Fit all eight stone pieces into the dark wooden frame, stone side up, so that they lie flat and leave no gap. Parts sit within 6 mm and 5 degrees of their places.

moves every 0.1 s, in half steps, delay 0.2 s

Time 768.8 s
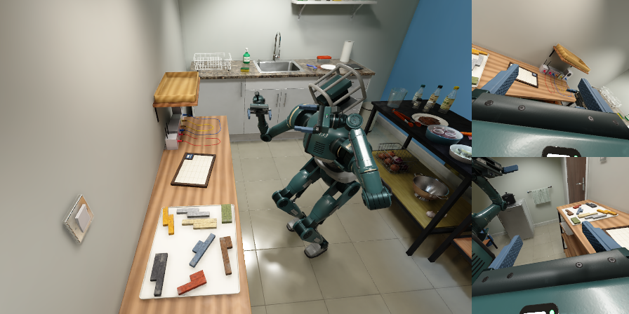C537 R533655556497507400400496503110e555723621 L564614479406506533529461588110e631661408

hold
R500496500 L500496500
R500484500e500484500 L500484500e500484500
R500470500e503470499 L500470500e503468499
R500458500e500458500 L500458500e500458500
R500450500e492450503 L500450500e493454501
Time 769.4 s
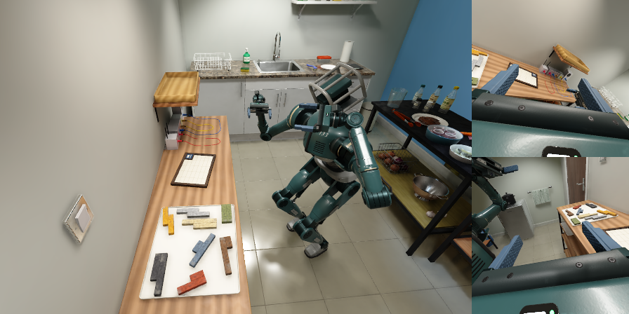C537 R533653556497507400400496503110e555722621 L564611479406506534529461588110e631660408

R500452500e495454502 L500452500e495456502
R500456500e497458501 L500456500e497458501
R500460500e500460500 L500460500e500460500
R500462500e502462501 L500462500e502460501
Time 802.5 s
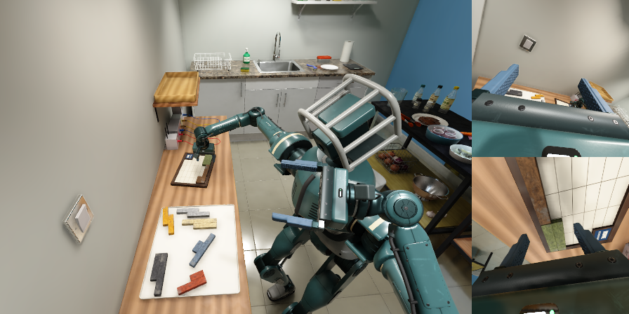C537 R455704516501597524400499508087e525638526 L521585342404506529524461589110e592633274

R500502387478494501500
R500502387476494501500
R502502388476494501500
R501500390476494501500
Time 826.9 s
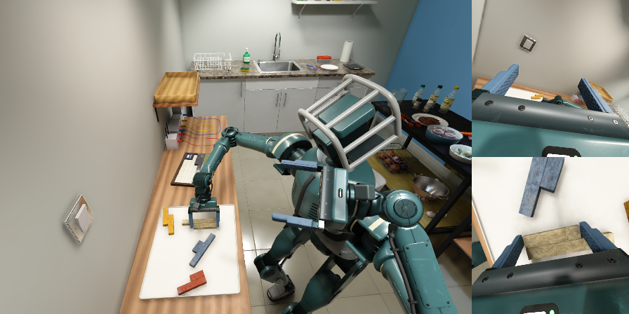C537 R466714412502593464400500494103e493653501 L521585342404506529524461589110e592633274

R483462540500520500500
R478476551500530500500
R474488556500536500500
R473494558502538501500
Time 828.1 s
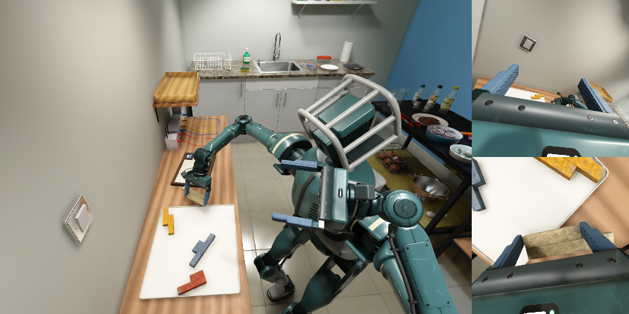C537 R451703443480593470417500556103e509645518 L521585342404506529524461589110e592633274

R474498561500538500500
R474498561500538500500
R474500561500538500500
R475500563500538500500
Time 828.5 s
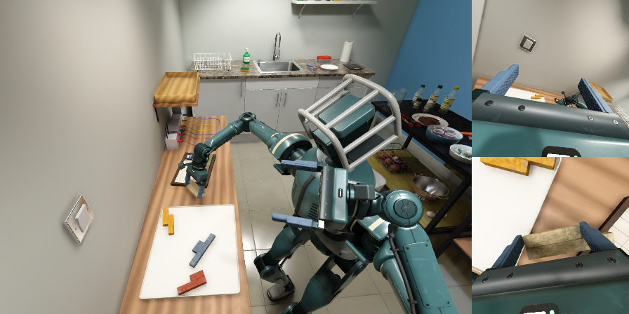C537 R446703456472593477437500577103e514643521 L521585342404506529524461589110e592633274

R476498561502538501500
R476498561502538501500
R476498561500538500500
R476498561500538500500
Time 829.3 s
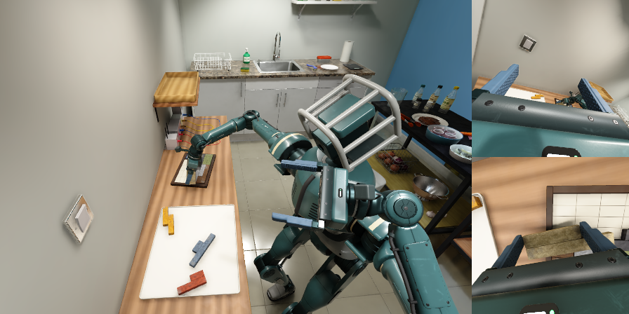C537 R434703484465593495490501599103e518641523 L521585342404506529524461589110e592633274

R488516538500514500500
R494518519
R498510506
R499502502500500500500
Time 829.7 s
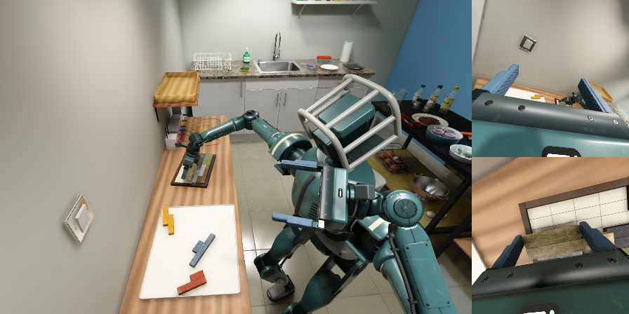C537 R430705494464593502508501600103e518641523 L521585342404506529524461589110e592633274

R500498500
hold
R501500498
R500508500501500498500
R500516500
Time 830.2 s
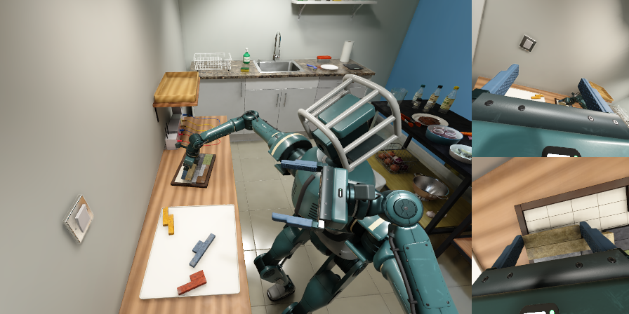C537 R430707496463593502509501600103e518642523 L521585342404506529524461589110e592633274

R500520500
R500520500
R500518500
R502514501
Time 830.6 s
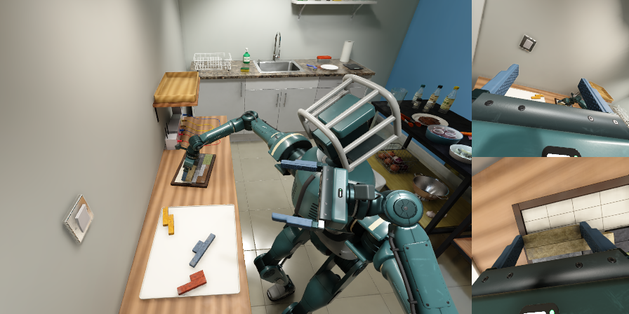C537 R430710496464593503509501600103e517642522 L521585342404506529524461589110e592633274

R500508500
R500502500
hold
hold
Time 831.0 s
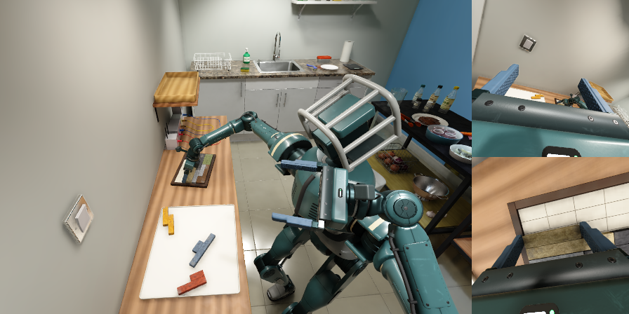C537 R430714496464593502509501600103e516643522 L521585342404506529524461589110e592633274

R500500500500500500510
hold
hold
hold
hold
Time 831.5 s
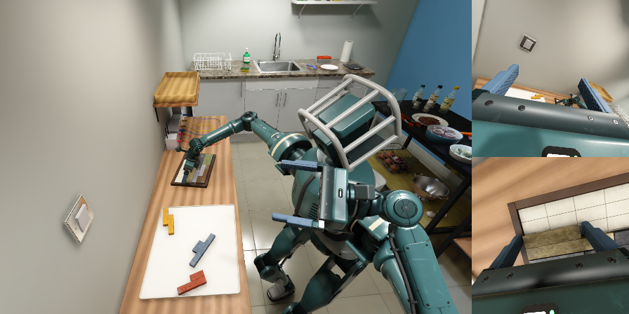C537 R430713496464593502509501600110e516643522 L521585342404506529524461589110e592633274

hold
R500486500
R502470496500502500460
R507460479500502500460
R512458457500502500462
R517468429500506500500
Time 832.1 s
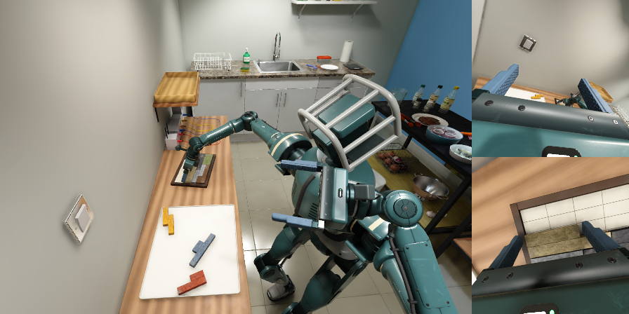C537 R430711495464593503509501600110e517642522 L521585342404506529524461589110e592633274

R525482406500510500500
R529492397500512500500
R528498394500512500500e457512473
R528500394500512500500e450512465
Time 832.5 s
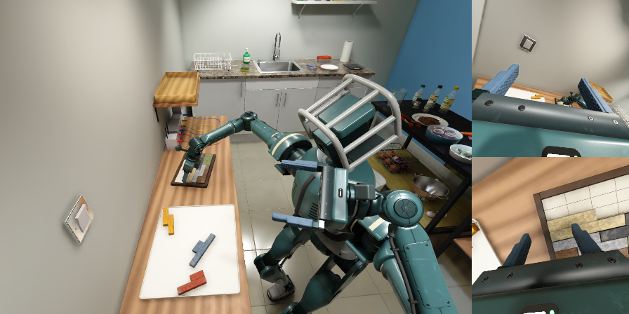C537 R434704481464593504514501599071e515643521 L521585342404506529524461589110e592633274

R530500395500512500500e447518460
R530500395500512500500e445520455
R530500395500512500500e440518442
R529500393500512500500
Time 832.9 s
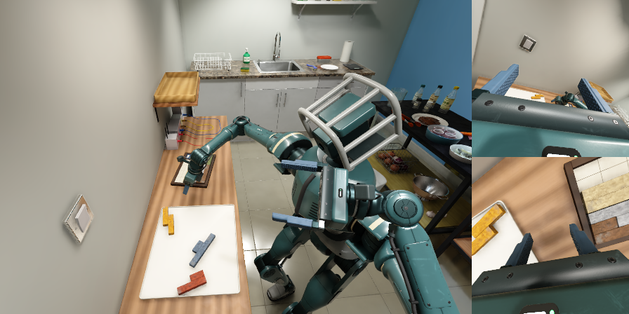C537 R440703458464593508523501597069e504646514 L521585342404506529524461589110e592633274

R530502393500512500500
R530502395500510500500
R530500395500510500500
R530500395500512500500e453514406
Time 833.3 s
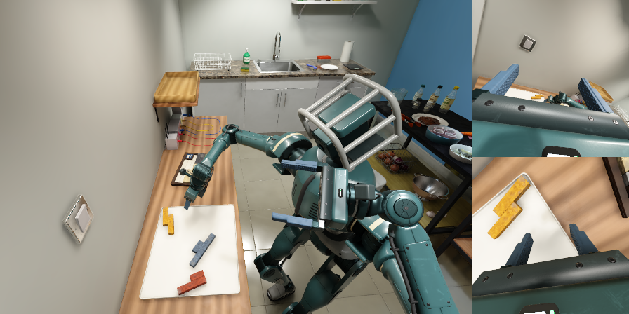C537 R447703435465593511532501595069e491651499 L521585342404506529524461589110e592633274

R530500395499512502500e459510398
R530500395499512502500
R528500399500512500500
R525502411500508500500
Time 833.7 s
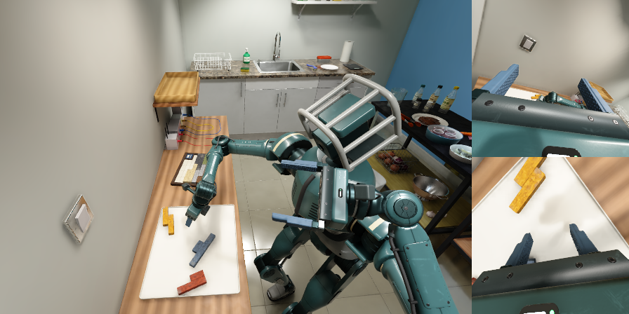C537 R453703415466593514539501592069e481654479 L521585342404506529524461589110e592633274

R521506426498504499500e491496429
R513510454e495488456
R507512475e498492475
R502510490500500500500e499494493
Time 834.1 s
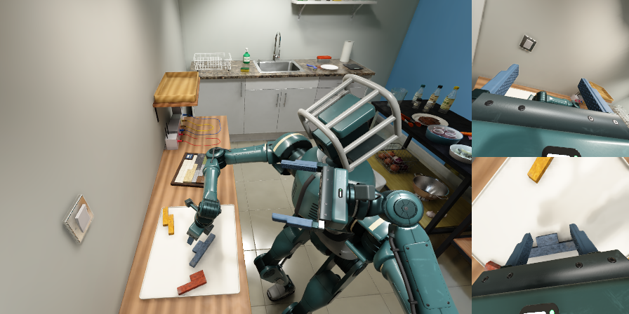C537 R459704392467593516546501589069e477656458 L521585342404506529524461589110e592633274

Re500498496
hold
hold
R499512502
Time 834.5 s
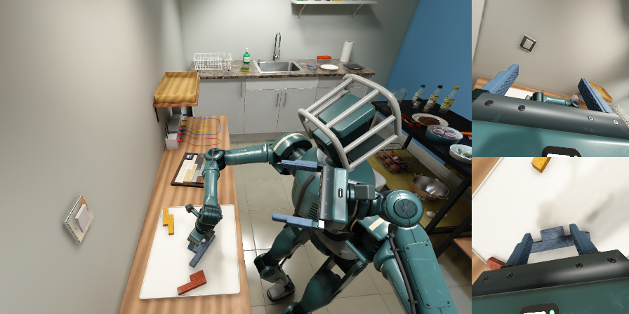C537 R460706389467593516546501589069e477654455 L521585342404506529524461589110e592633274

R499522502
R499532502
R500536500
R500530500
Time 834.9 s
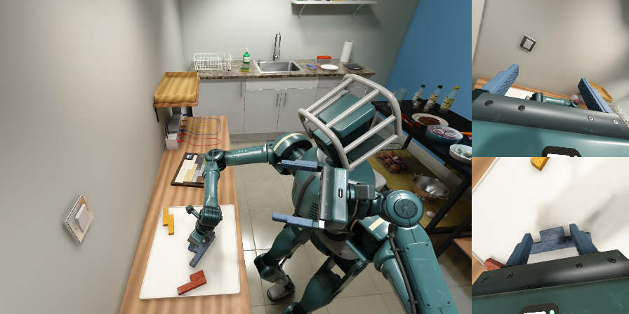C537 R460708389467593516546501589069e477656455 L521585342404506529524461589110e592633274

R500518500
R500510500
hold
hold
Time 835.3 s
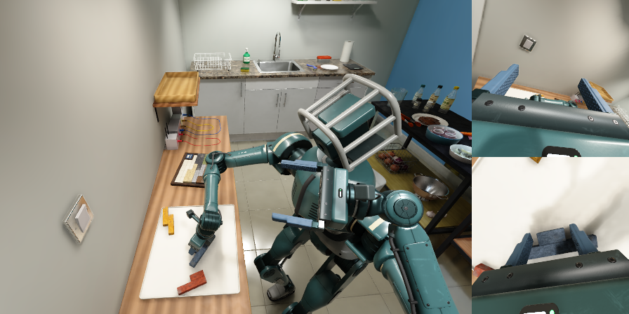C537 R460714389467593516546501589069e478659455 L521585342404506529524461589110e592633274

R500498500499500502474
hold
R500500500
hold
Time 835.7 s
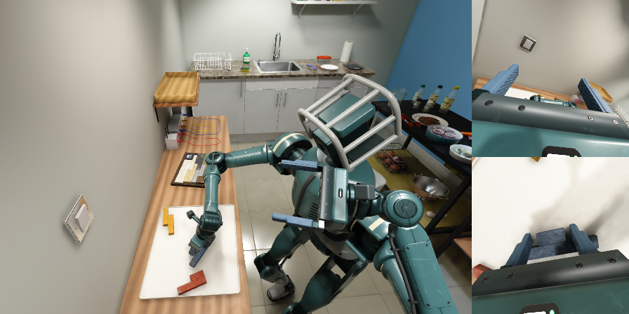C537 R460715389467593516546502589069e478659455 L521585342404506529524461589110e592633274

hold
hold
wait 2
R500486500
R501470503
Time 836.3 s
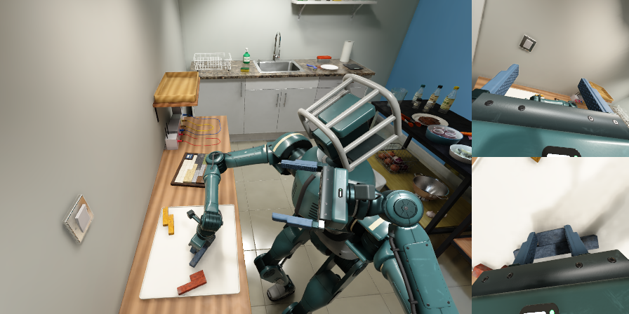C537 R460714389466593516546502589051e478659455 L521585342404506529524461589110e592633274

R496456514
R492450529500498500500
R486458559501496498500
R479472589501494498500
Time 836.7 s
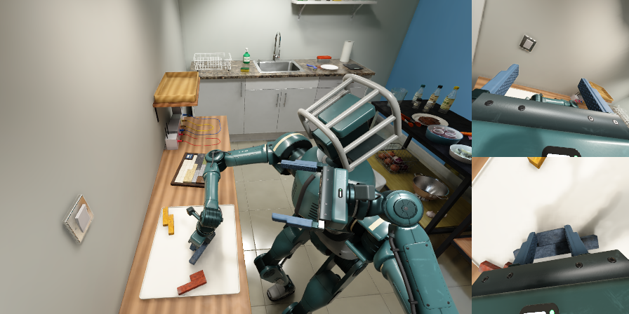C537 R459709390466593516546502589051e477656457 L521585342404506529524461589110e592633274

R476486603500492500500
R474494606500492500500
R474498606500492500500
R474500606500492500500
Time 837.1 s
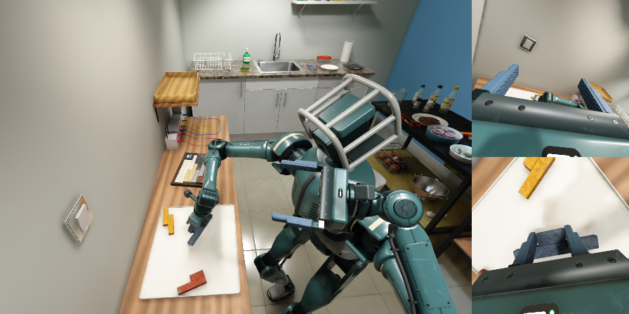C537 R456703404466593514543502590051e479652474 L521585342404506529524461589110e592633274

R476500607502492501500e549478593
R477500605502492501500
R475498605500492500500
R476498607500490500500
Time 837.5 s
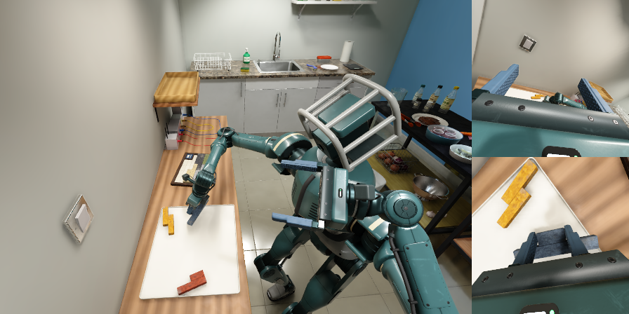C537 R450703428465593512537502593051e489649496 L521585342404506529524461589110e592633274

R476498607500490500500
R476500607500492500500
R474500606502492501500
R475498605502492501500
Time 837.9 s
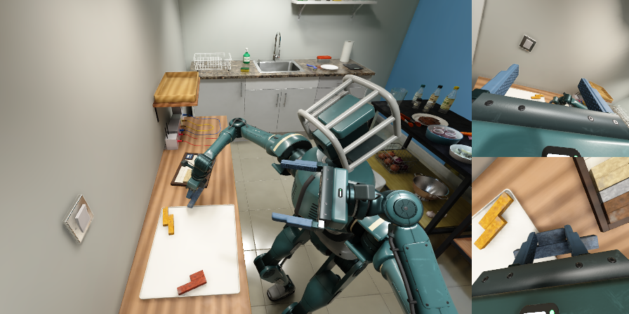C537 R444702454464593510529502596051e503646513 L521585342404506529524461589110e592633274

R477498605500492500500
R476498607500490500500
R476500607500490500500
R475498605500492500500
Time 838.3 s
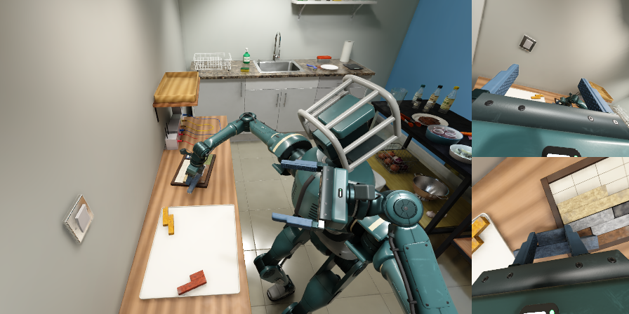C537 R439702477463593508523501597051e516643522 L521585342404506529524461589110e592633274

R475498605502492501500
R477498605502490501500
R477500605500490500500
R476500603500492500500
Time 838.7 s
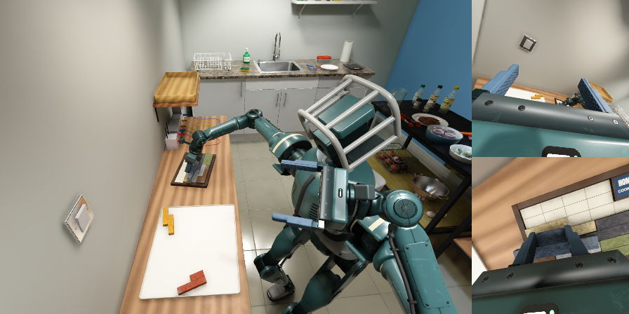C537 R434702498462593505518501598051e523641525 L521585342404506529524461589110e592633274

R479508589502494501500
R485516570502496501500
R492520544
R496518520
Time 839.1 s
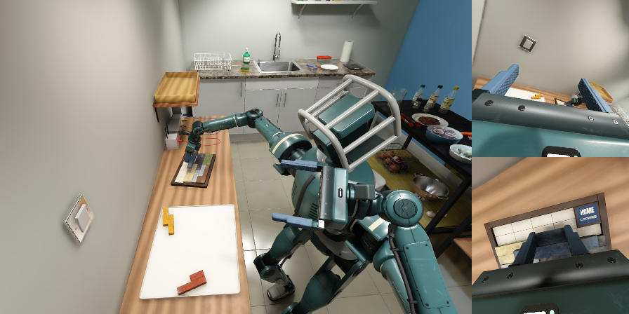C537 R428703522462592503511501599051e523641525 L521585342404506529524461589110e592633274

hold
R500502500
R500500500
hold
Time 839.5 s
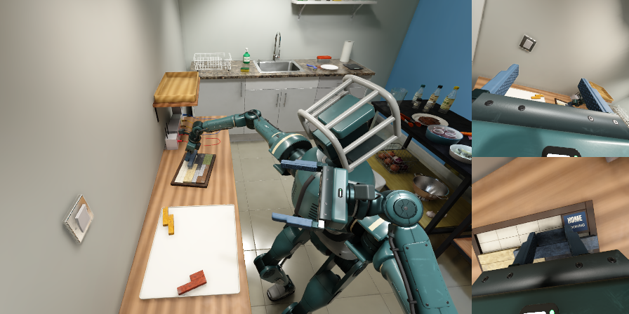C537 R426707529462592503510501599051e521641524 L521585342404506529524461589110e592633274

hold
R500508500
R501518498
R501522498
R500520500500498500500
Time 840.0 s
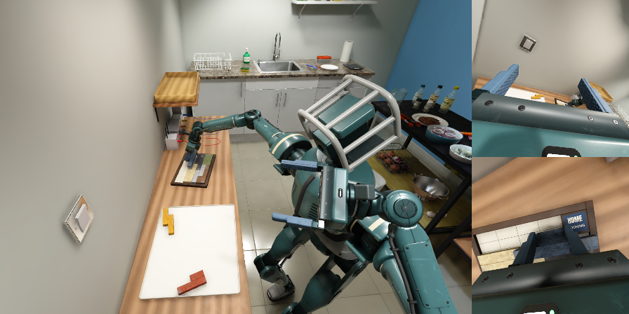C537 R426707529462592503510501599051e521641524 L521585342404506529524461589110e592633274

R502518501
R500514500
R500508500
hold
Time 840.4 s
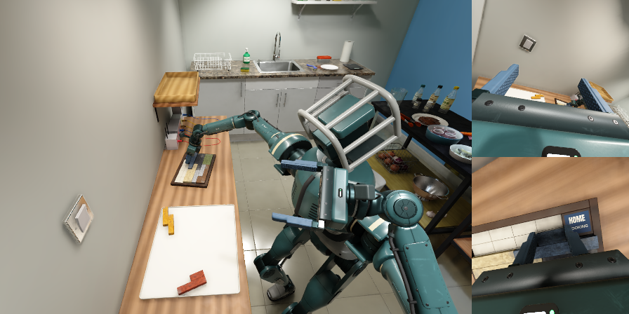C537 R426713529462592503509501600051e520642524 L521585342404506529524461589110e592633274

hold
R500502500500500500510
R500502500500500500507
R500500500
